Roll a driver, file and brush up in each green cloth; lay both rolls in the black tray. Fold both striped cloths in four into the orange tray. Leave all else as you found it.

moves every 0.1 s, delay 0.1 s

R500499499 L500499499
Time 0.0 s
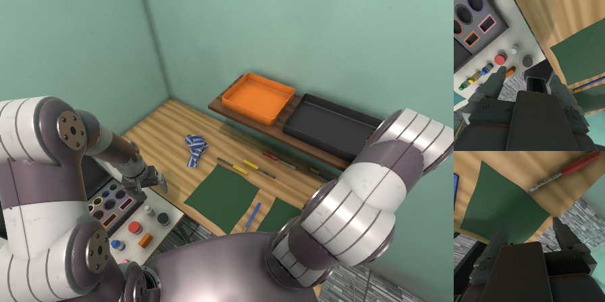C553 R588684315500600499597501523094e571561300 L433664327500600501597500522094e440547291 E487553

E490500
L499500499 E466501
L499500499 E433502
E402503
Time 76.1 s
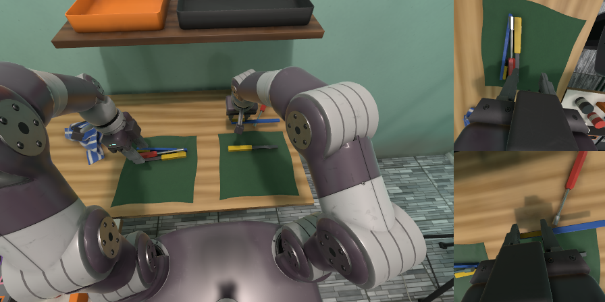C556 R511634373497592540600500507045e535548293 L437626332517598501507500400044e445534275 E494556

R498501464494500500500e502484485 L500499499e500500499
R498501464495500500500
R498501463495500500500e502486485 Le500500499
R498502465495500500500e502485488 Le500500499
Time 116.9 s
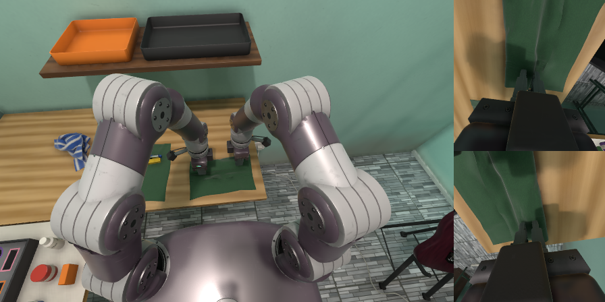C556 R512670351500600499489500599014e528558310 L477670342500600500511500401014e466554306 E494556

R500501506 L499500506
R500501506 L499499506
R499500506 L499499506
R499500506 L499500506
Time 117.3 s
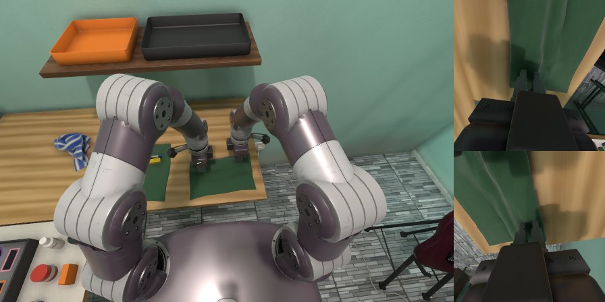C556 R512670354500600499489501599014e528559312 L477670345500600500511500401014e466555307 E494556

R500500506 L500500507
R500501506 L500499506
R499501506 L499499506
R499501505 L499500506
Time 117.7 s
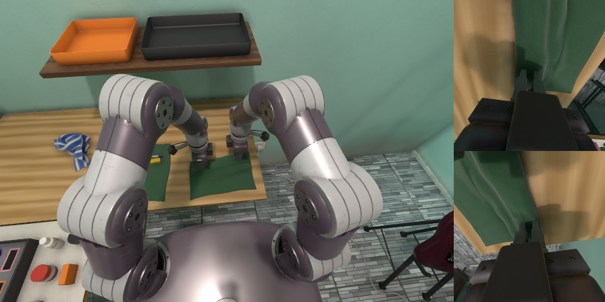C556 R512670357500600499489501599014e528560314 L477670348500600500511500401014e466556309 E494556

R500501505 L499500506
R500501505 L500500505
R500501503 L500499503
L500499501
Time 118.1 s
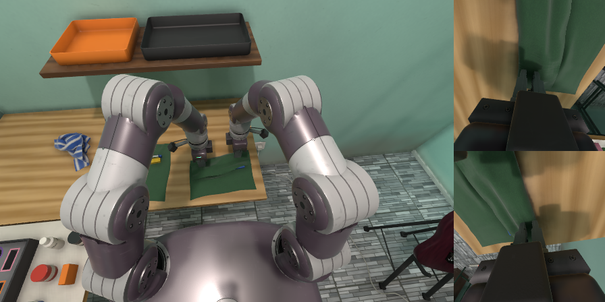C556 R511670360500600499490501599014e528561315 L476670351500600500511500401014e466557310 E494556

hold
hold
L502500495
L503500492
L502500494
